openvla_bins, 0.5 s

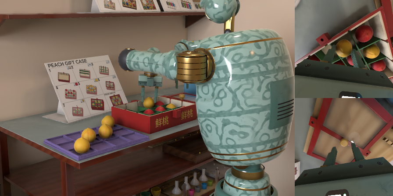R 189 -65 2182, 0 97 23, 100 1 -1, 46. L 8 8 1925, -6 96 27, 100 6 3, 49. Base. Camera 523, 0 -97 -22

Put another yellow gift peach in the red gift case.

128 128 128 128 128 128 107 128 150 133 128 128 128 106 128 128 128
